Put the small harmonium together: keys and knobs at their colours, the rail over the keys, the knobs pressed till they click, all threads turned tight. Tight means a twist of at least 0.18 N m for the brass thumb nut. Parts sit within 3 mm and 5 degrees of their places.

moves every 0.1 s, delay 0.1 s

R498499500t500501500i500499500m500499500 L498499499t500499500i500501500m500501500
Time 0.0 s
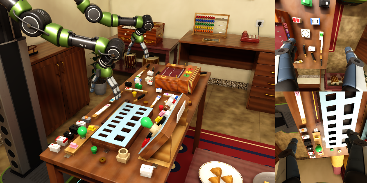C527 R461628508500600500589500454126t500425646i512574647m488574647e394546507 L500628653500600500411500546126t500575645i512426647m488426647e433555625

R498500495500504498500t500509500i500491500m500491500 L498501493501501496500t500491500i500509500m500509500
R499501488499510494500t500512500i500488500m500488500 L496505483502502489500t500488500i500512500m500512500
R497502476499519490500t500511500i500489500m500489500 L489508469502502484500t500489500i500511500m500511500
R493500465499527487500t500510499i500490499m500490499 L479508456501501482500t500489500i500511500m500511500
R482498456499533489500t500511500i500489500m500489500 L470506448500499483500t500489500i500511500m500511500
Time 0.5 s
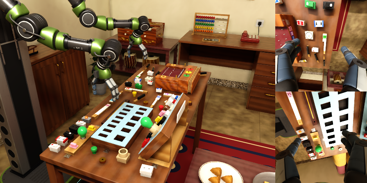C527 R461629503507600498581493442107t500437646i512561647m488561647e389550506 L499631647512599502413510547108t500563646i512438647m488438647e425561622

R470496451500537492500t500511500i500489500m500489500 L464505444498498485500t500489500i500511500m500511500
R461495451502537496500t500512500i500488500m500488500 L462505443497496487500t500489500i500511500m500511500
R456494452503536498500t500511500i500489500m500489500 L462506444495494489500t500489500i500511500m500511500
R453494454504534500500t500511500i500489500m500489500 L461505444494493491500t500489500i500511500m500511500
R451494455504533502500t500511500i500488500m500488500 L460505445492492493500t500489500i500512500m500512500
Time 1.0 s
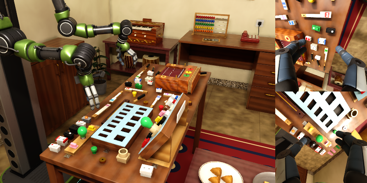C527 R447627482514599494539489409074t500454646i512545647m488545647e367564500 L484633623533594500414530542076t500547646i512454647m488454647e397572613

R450494457504532503500t500512500i500488500m500488500 L458504445492492495500t500489500i500512500m500512500
R449493458504531503500t500512500i500488500m500488500 L457504446491491497500t500488500i500512500m500512500
R447493459504531503500t500512500i500488500m500488500 L456504448491491499500t500488500i500512500m500512500
R447494460504530503500t500513500i500488500m500488500 L454504449491491501500t500487500i500513500m500513500
R446494461504530504500t500506499i500495499m500495499 L453504451491491503500t500487500i500513500m500513500
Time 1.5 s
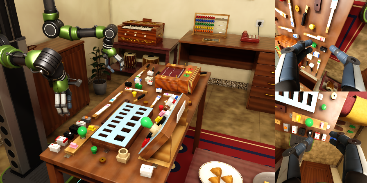C527 R425624463508600495492496400041t500471646i512528647m488528647e350570498 L466635599539592494412539526042t500530646i512471647m488471647e377574612

R446494462503530504500t500520492i500484495m500484495 L451503453491491505500t500494498i500505499m500505499
R446494462503530504500t500504499i500497499m500497499 L450503456492492507500t500479492i500516495m500516495
R447494462503531504500t500518494i500486496m500486496 L448503458493492508500t500494498i500505498m500505498
R450495462503531503500t500494503i500504502m500504502 L445503460494493510500t500482493i500515495m500515495
R454495461501532502500t500509497i500492498m500492498 L444502462496494511500t500507503i500496502m500496502
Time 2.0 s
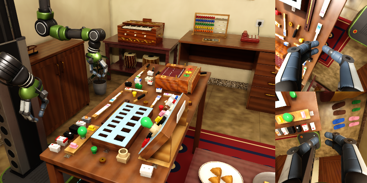C527 R402622446501600499449500414010t500488642i512515644m488515644e339572499 L445637579533594489406534510008t500512642i512487644m488487644e365573617

R461496464500528501500t500490504i500506503m500506503 L442501465497495512500t500493498i500506499m500506499
R470496471499523500500 L440501469499496513500t500511505i500493503m500493503
R480497481499515500500 L439501472501497513500t500507503
L438500475503498513500
L438499479504500513500i500497501m500497501
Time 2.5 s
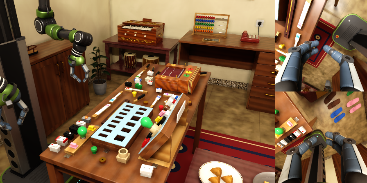C527 R388621433500600500422500438023t500480645i512519647m488519647e335573498 L418637564517598490402517502014t500516645i512485646m488485646e361572625

R499499500500501500500 L440499482506501513500
L447499487507502511500
L457499490506502508500
L472499494504502505500
L485500497
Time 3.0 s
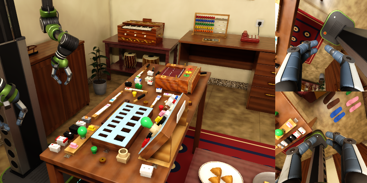C527 R387621432500600500421500439024t500479645i512520647m488520647e335573498 L395637558502600499400502505017t500518645i512483646m488483646e365572630

hold
L498500500500500501500
hold
hold
hold
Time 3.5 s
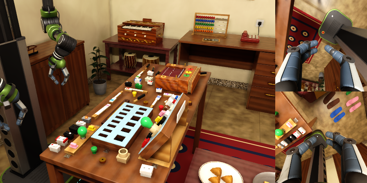C527 R387621432500600500421500439024t500479645i512520647m488520647e335573498 L393637557500600500400500505017t500518645i512483646m488483646e366572630

hold
hold
R499499502
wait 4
B504505498
B512513495
B520523491
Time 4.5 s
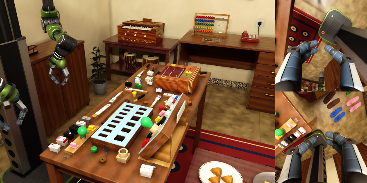C527 R388621433501600500421501439024t500479645i512520647m488520647e335573499 L394637557500600500400500506017t500518645i512483646m488483646e367572630

B526530489
R506499503 B532537486
B537542484
B541546482
B543547482
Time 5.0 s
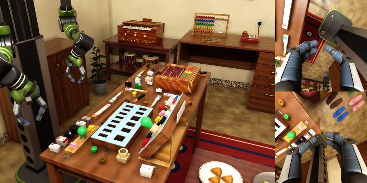C527 R405620440500600500418500443024t500479645i512520647m488520647e353573507 L417637564500600500401500511017t500518645i512483646m488483646e391572637

B543548482
B542547482
B539544482
B535540484
B530535487
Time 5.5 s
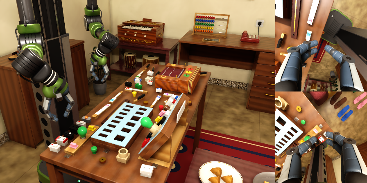C527 R429621447500600500414500449024t500479645i512520647m488520647e381573518 L449637570500600500402500518017t500518645i512483646m488483646e429572644

B525528490
B518520492
R497500499500500500500 B510511495
hold
hold
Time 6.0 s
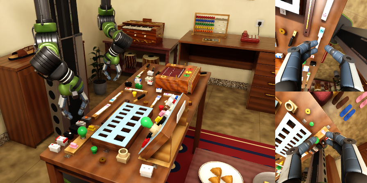C527 R439620450500600500412500452024t500479645i512520647m488520647e396573523 L464637572500600500402500521017t500518645i512483646m488483646e448572648

L497499500
hold
hold
hold
hold
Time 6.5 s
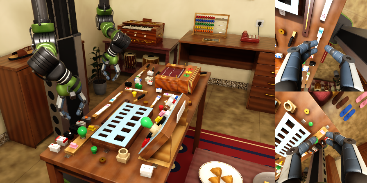C527 R438621449500600500412500452024t500479645i512520647m488520647e396573523 L463637571500600500402500521017t500518645i512483646m488483646e448572647

R499499501
hold
hold
hold
hold
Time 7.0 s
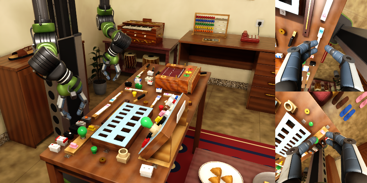C527 R438621449500600500412500452024t500479645i512520647m488520647e396573523 L463637572500600500402500521017t500518645i512483646m488483646e448572648

L501508501500503500500
L501516501500506500500
L501527501500509500500
L501535501500512500500
L502540501500513500500
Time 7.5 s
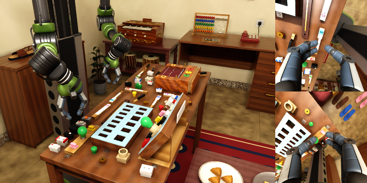C527 R438621449500600500412500452024t500479645i512520647m488520647e396573523 L463643572500600500404500528017t500518645i512483646m488483646e449572646

L502539501499513500500
L502532501499511500500
L501524501499508500500
L500515501500505500500
L500508501500503500500
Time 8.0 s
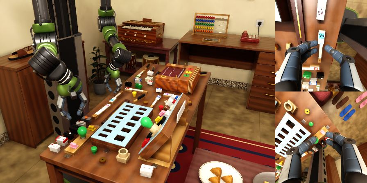C527 R438621449500600500412500452024t500479645i512520647m488520647e396573523 L464658571500600500410500543017t500518645i512483646m488483646e451573640

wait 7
L499499502
hold
hold
hold
L499506500500499500500
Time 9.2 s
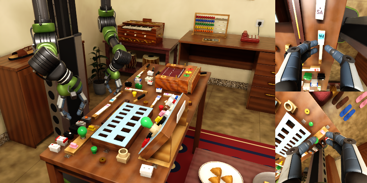C527 R438621449500600500412500452024t500479645i512520647m488520647e396573523 L464659572500600500411500545017t500518645i512483646m488483646e451573640

L499513499500498500500
L499518499500497500500
L499518499
L499516501
L499513501
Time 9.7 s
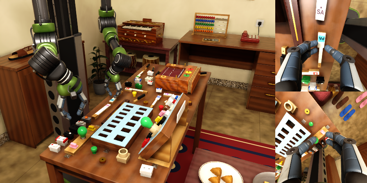C527 R438621449500600500412500452024t500479645i512520647m488520647e396573523 L464664571500600500409500543017t500518645i512483646m488483646e452574637

L499508501
hold
hold
hold
Lt500497500i500503500m500503500
Lt500496500i500504500m500504500
